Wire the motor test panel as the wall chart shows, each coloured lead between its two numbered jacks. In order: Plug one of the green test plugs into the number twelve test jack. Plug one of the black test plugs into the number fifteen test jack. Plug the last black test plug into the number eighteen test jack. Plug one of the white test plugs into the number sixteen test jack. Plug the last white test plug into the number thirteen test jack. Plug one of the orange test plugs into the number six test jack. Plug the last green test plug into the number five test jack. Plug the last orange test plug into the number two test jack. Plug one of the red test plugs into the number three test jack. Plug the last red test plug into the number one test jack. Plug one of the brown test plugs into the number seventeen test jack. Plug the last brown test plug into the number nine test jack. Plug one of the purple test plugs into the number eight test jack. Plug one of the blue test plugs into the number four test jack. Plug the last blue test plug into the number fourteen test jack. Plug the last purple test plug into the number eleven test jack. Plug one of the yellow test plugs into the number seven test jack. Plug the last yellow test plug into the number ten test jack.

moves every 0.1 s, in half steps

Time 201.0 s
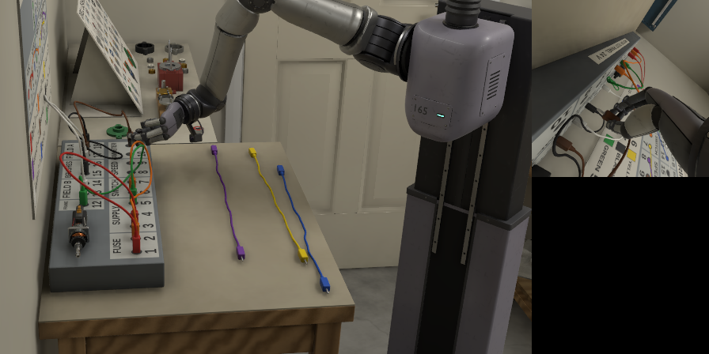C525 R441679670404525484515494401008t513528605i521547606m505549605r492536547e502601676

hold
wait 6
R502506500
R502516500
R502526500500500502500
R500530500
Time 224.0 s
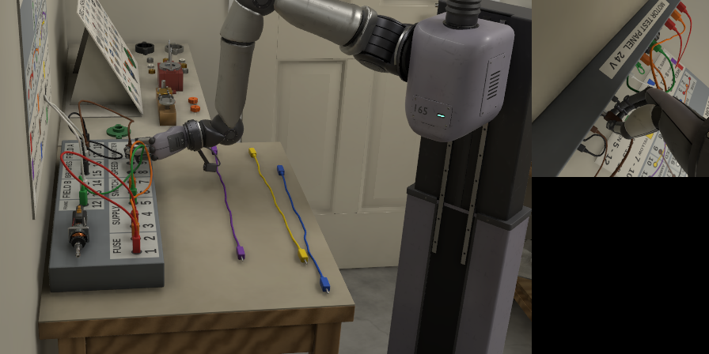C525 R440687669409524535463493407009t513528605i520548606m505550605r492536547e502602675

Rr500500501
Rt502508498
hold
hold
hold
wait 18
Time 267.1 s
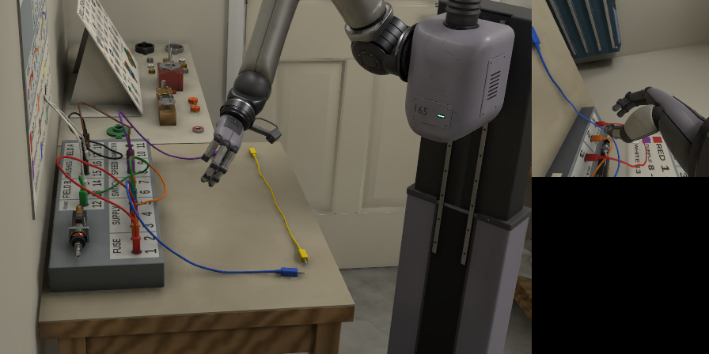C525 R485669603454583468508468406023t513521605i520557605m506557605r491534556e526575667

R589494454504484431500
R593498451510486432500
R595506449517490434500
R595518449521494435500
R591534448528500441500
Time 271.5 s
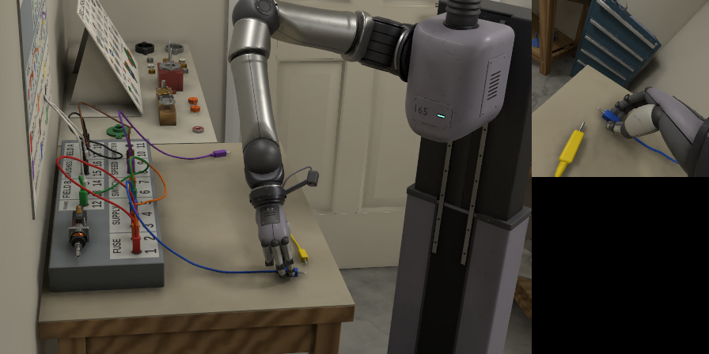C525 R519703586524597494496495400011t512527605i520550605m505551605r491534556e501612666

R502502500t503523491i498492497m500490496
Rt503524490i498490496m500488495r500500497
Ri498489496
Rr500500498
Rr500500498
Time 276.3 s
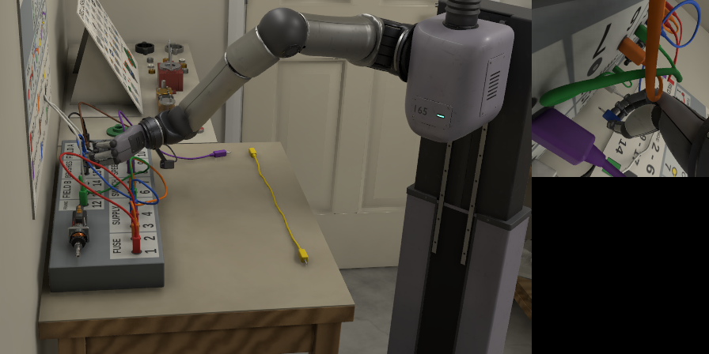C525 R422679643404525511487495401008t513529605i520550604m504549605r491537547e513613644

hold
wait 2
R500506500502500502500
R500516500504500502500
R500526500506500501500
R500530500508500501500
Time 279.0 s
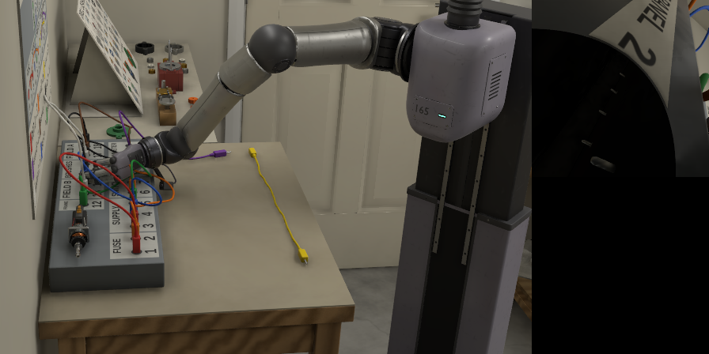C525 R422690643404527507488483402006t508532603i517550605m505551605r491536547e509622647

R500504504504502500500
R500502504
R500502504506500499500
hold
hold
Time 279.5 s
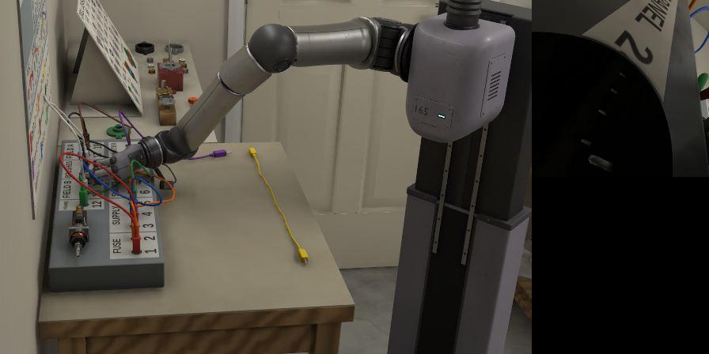C525 R422690643404527508487485402006t509532603i517550605m505551605r491536547e509621647

Rt512538475
hold
R500500500500500500500
hold
hold
hold
R500498500
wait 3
R502498500
hold
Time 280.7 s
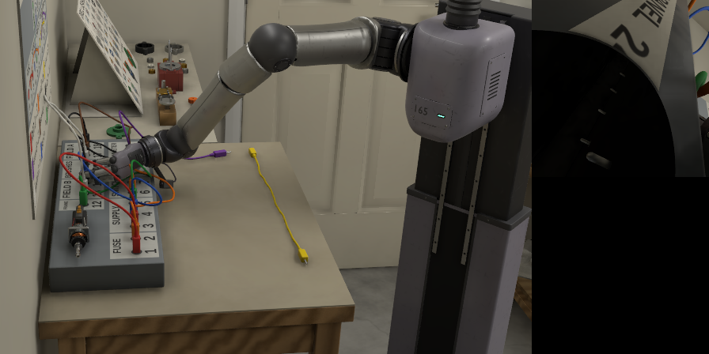C525 R422689644404527508488486402006t510531604i517550605m505551605r491536547e509621646

hold
Rt511538475i499479489m499476485
hold
R502500500t506523490i500488495m499486493
R500504502t500502500i499499500m500498500
R500504502500502498500t500499500i498502500m500501500
R500504504t500498499i499503500m501503500
Rt501497499i499504499m500503499
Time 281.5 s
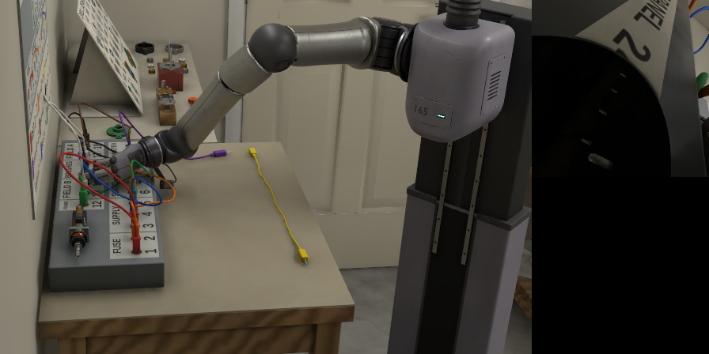C525 R422690644404528509487486402012t510529604i517553605m505554606r491536547e509621646

Rt501492500i500506500m500506499r500499502
Rt502493500i501507500m501505499r500499504
Rt502495501i502504501m501503500r500499504
Ri502500500m501500500r500499505
R504494498r500499505
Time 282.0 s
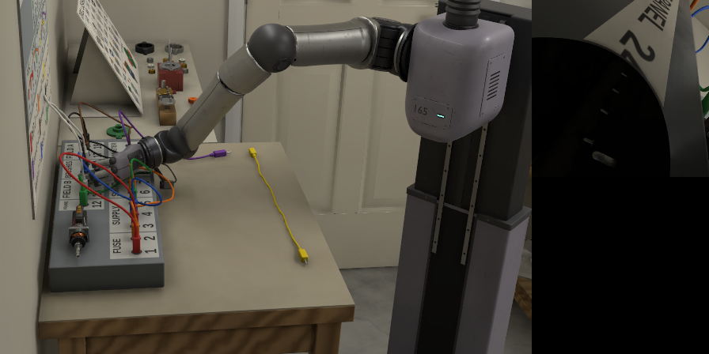C525 R422690644404528509487486402024t512521604i519558605m505558605r491534552e509621647

R510490499i501498500m500499500
R520484498
R532470498
R542450497
R549430505502498496500
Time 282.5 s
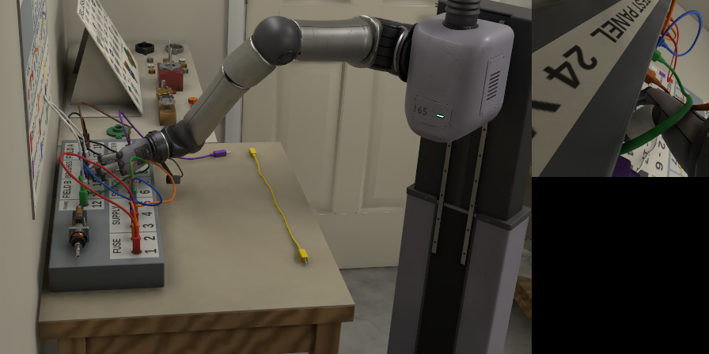C525 R426686644404528509487486402023t512521604i520557605m505557605r491534555e511617645

R556416518503494488500
R561414537505488475500
R569420561508482461500
R573434580511478451500
R573450594514476442500
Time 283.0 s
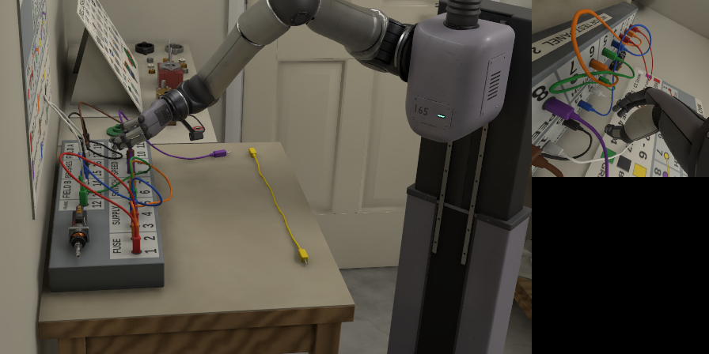C525 R437672652411546501494492400023t512521604i520557605m505557605r491534555e518599647

R574464602515476438500
R576474606515476436500
R579482608515476434500
R579488608515474434500
R579492608515474434500
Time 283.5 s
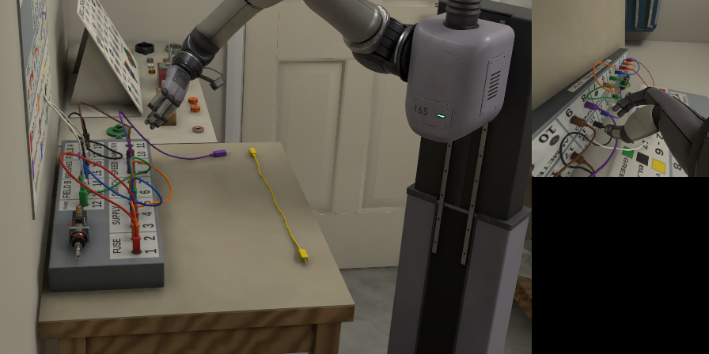C525 R452668671437577494510501400023t512521604i520557605m505557605r491534555e518587657

R577496608517474434500
R576498606517474436500
R574502604517472436500
R574508602517472436500
R571520599515474434500
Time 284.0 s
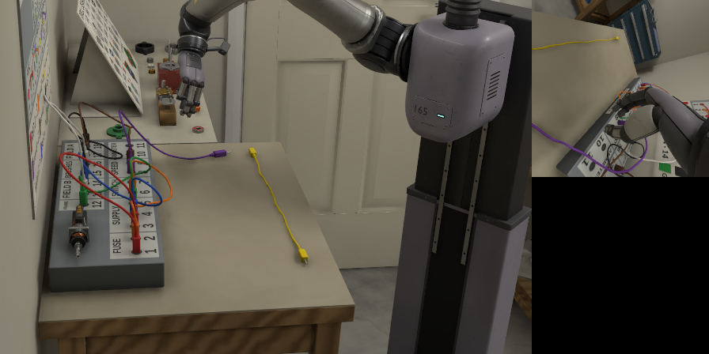C525 R467669691474597495529503404023t512521604i520557605m505557605r491534555e512590665

R569534595515474434500
R565546593515474436500
R560558586515474440500
R553570575512478448500
R543580558511482458500
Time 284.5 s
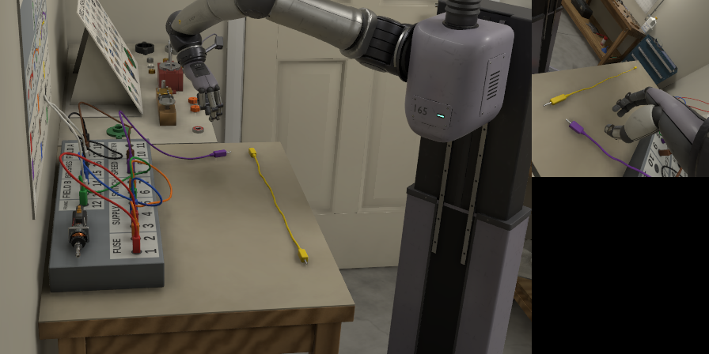C525 R479680707514599504544497410023t512521604i520557605m505557605r491534555e502603673

R531588539507488471500
R519582522
R511568509
R506548503
hold
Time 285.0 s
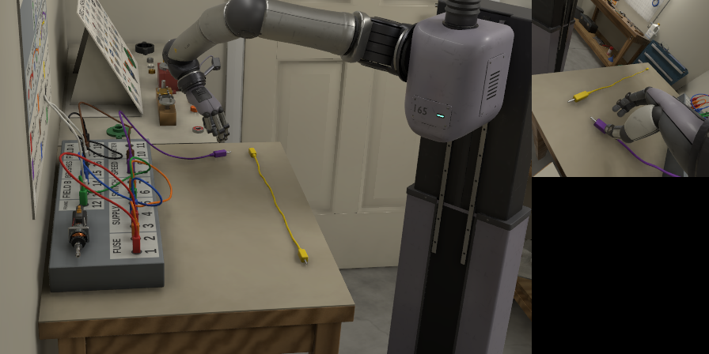C525 R483693711523597507547495412023t512521604i520557605m505557605r491534555e498614678

hold
hold
hold
hold
R500512498
R500524498502500500500
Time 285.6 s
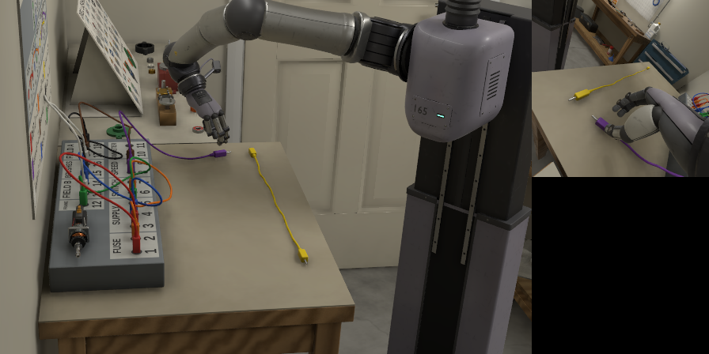C525 R482695711523597507547495412023t512521604i520557605m505557605r491534555e497615679

R500538498
R500544500
R500540498
R502532500
R502518498500500500500
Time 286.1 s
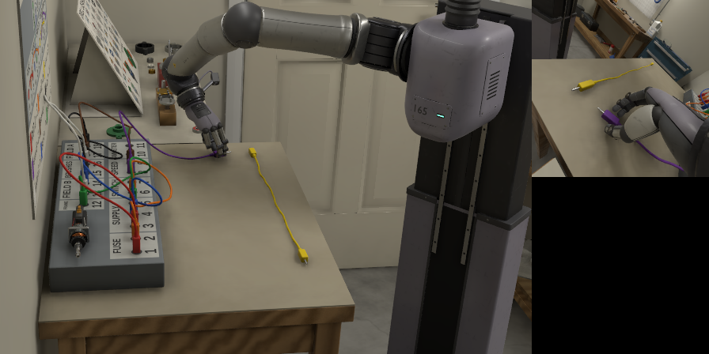C525 R482702711524597508547495412023t512521604i520557605m505557605r491534555e496620680

hold
R502502498
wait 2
Rt500505500i500495500m500496500
R502500500
Ri500495500m500495500
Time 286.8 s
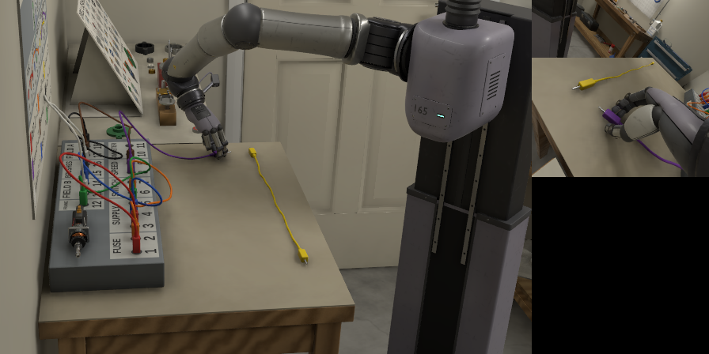C525 R482703711524597508547495412018t513523605i520553605m505555605r491534555e496621680

Rt500505500i500495500m500495500
Rt500505500i500495500
Ri500495500m500495500
Rt500499500i500499500m500495500
Rt500502499i499498499m499500500
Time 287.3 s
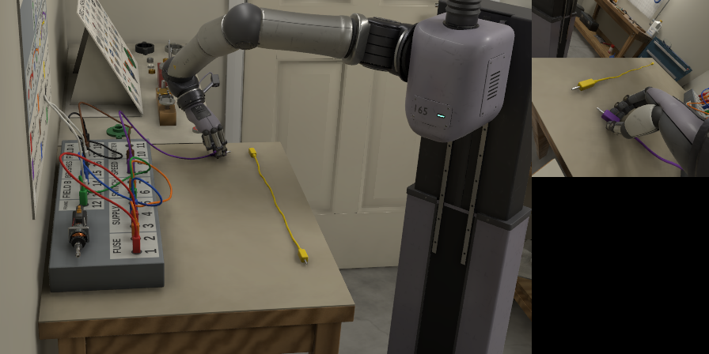C525 R482703711524597507547495412011t512526605i521549606m506550605r491534555e496621680

Rt501512496i499494497m499497498r500500499
Rt502522492i498490496m499494496r500500498
Rt503526489i498488495m500490495
Rt503524490r500500498
Ri497487495r500500498
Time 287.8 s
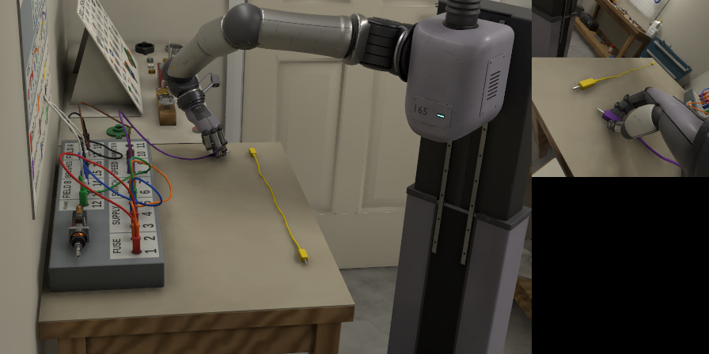C525 R482703711524597507547495412008t512529604i521548605m506550604r491534553e496621680

Rr500500498
Rt503517494i498491497m499493497r500500498
Rt503516494r500500498
R502496500r500500498
R502490500r500501498
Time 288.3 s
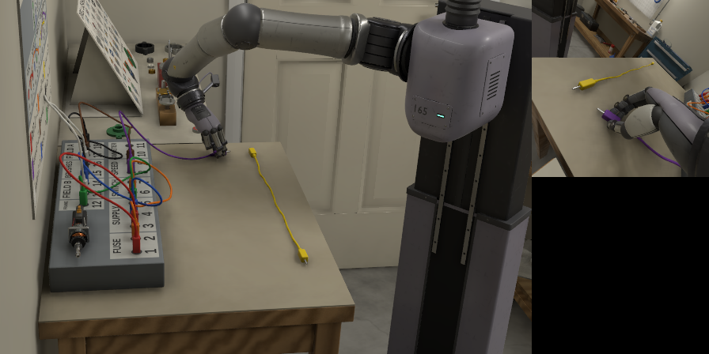C525 R482703711524597507547495412008t512529604i521549605m506550605r491534550e496621680

R502474498498502502500
R500452498497502506500
R498430496494506515500r500501498
R496410496491510527500
R491400493486516540500
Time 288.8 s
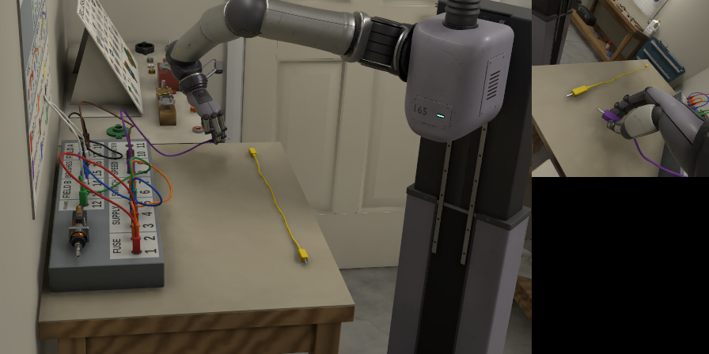C525 R481692711516599504545496411008t513529604i521549605m506550605r491535547e498614679

R489394491484520552500
R487394491481524561500
R485394492481526565500
R485396490483526566500
R485398490486528568500
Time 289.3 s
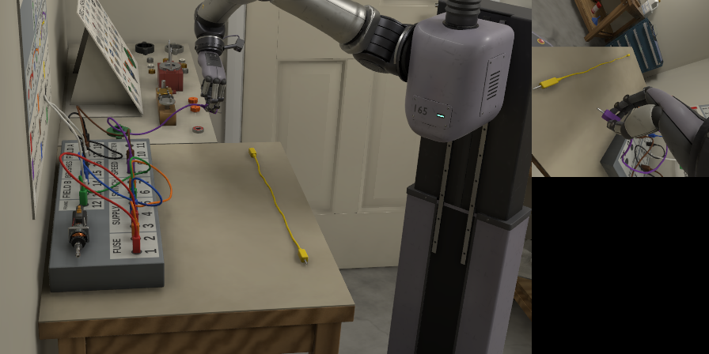C525 R477673709476597492531500405008t513529604i521549605m506550605r491535547e505595677

R482402486488528568500
R480406484490530568500
R470418481490532568500e561432491
R457436475491532565500e553444492
R442458468493534565500
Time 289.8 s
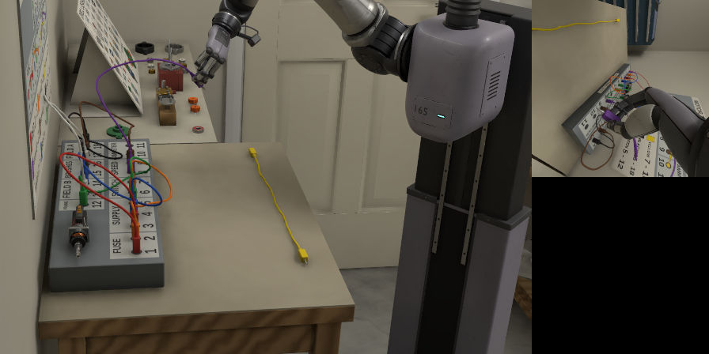C525 R470657705436576495511502401008t513529604i521549605m506550605r491535547e516581675

R429478460495534565500
R419492457497536563500
R412500454499538563500t503518494i497490496m499492497r500501500
R410504454501540560500t503520492i497488495m499491496
R410508452501540558500t504522491i497487495m499490495
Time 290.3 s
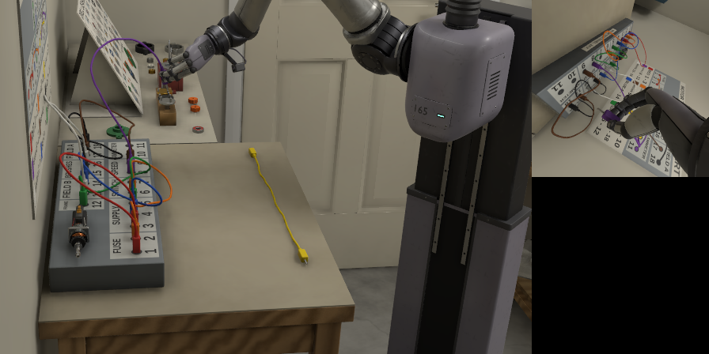C525 R453654698411544512486500401008t513529604i520549605m505550605r491536547e519578673

R414524455502536550500t504523490m499489495
R423546460501530542500
R434572471501524530500m499490495
R449598480
R465608490501508510500
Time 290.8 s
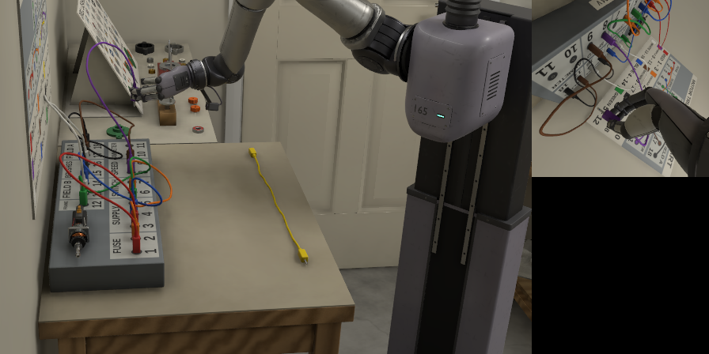C525 R439665692407523528470495405008t513529604i520549606m505549605r491536547e511588672

R479604494
R490586497t503520492i498488495m500492496
R496560498t502516494i498490496m500493497
R500538500
R502518500t502518494
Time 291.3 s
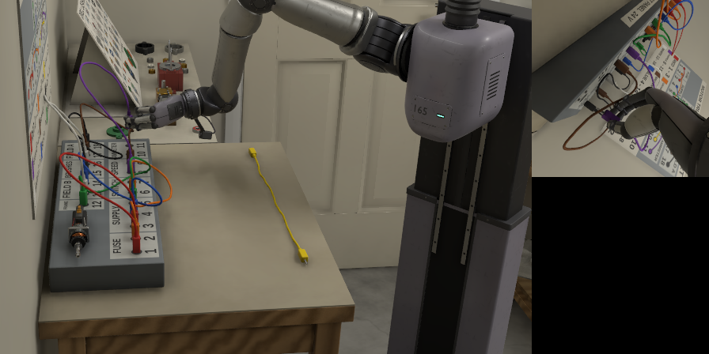C525 R437679692407521529469495405008t513529604i520548605m505550605r491536547e503601675

hold
hold
hold
hold
hold
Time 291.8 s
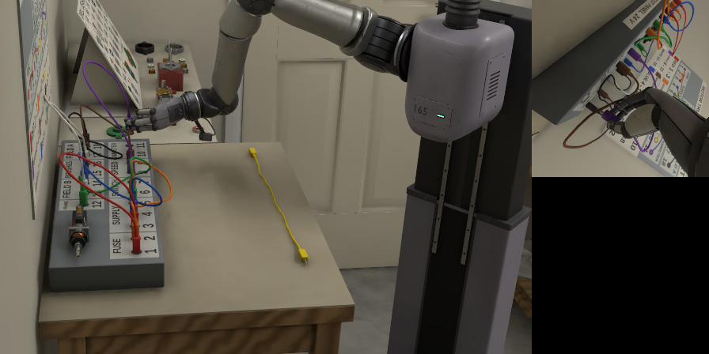C525 R437680692407522529469495405008t512528605i520548605m505550605r491536547e502602675

hold
R496500498498500500500
R492504497
R490512497498498498500
R494518497
R498522498
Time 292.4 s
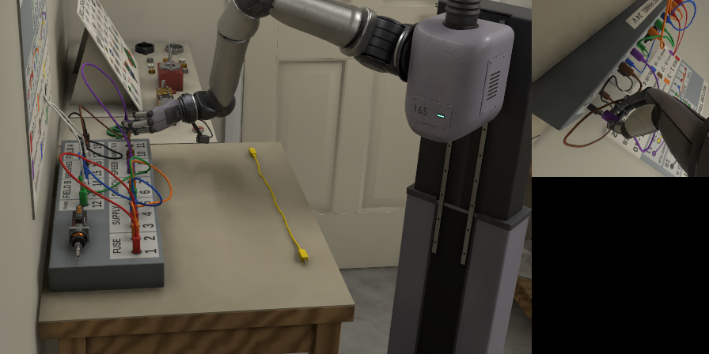C525 R435681691407523528470494405008t512528605i520548605m505550605r491536547e501603676

R502520500
R508514501
R512510501
R512508501
R510508499
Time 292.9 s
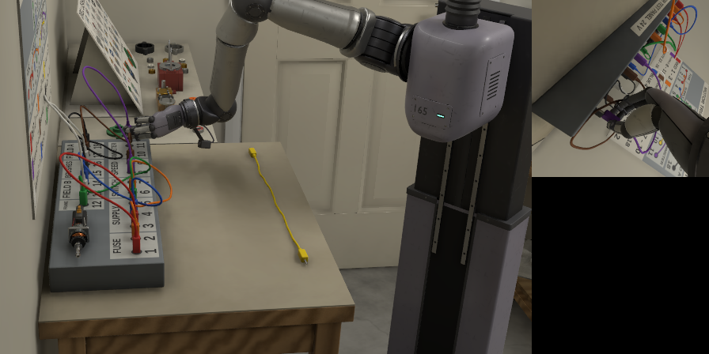C525 R436684692407523528470494405008t512528605i520548605m505550605r491536547e500606676

R506510499
R504510500
hold
hold
hold
